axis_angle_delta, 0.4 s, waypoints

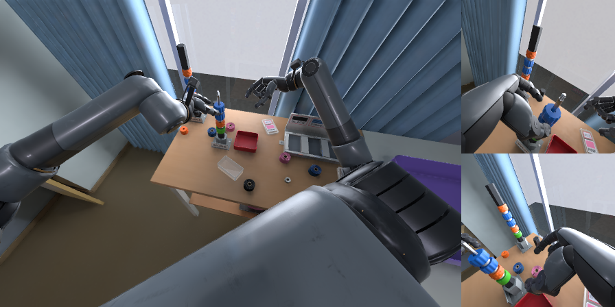R 530 -351 192, -1 78 -63, 99 -7 -11, 33, tips 17 12 123, 27 80 125, 6 44 75, -13 40 66. L 527 -169 224, 5 -78 -63, -98 -15 11, 30, tips 16 -14 124, 26 -77 125, 6 -44 74, -13 -41 66. Base. Head -27 56. Camera 113 -33 579, 49 -26 -83, -46 -89 0

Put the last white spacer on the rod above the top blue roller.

right position: 0.0 0.0 0.0; gripper: 3.3; thumb: 0.0 0.0 0.0; index: 0.0 0.0 0.0; middle: 0.0 0.0 0.0; ring: 0.0 0.0 -0.1
left position: -6.2 -0.3 -2.1; rotation: 0.26 0.01 -0.97 5.6; gripper: 3.0; thumb: 0.0 0.0 0.0; index: 0.0 0.0 0.0; middle: 0.0 0.0 0.0; ring: 0.0 0.0 0.0
base: 0.0 0.0 0.0
head: 0.2 0.0
